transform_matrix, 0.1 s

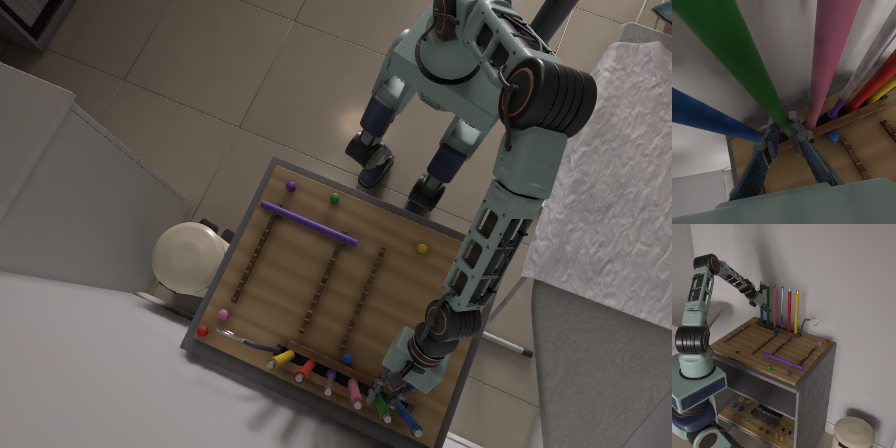R 707 305 141, 65 4 -76, 5 -100 0, 18. Base. Camera 647 159 1100, -17 -14 -97, -60 80 -1
matrix: 0.761 0.055 0.646 0.707 0.042 -0.999 0.035 0.305 0.647 0.000 -0.763 0.141; gripper: 0.018
base: 0.000 0.000 0.000

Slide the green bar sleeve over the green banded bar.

matrix: 0.762 0.055 0.646 0.707 0.042 -0.999 0.035 0.304 0.647 0.000 -0.763 0.140; gripper: 0.028
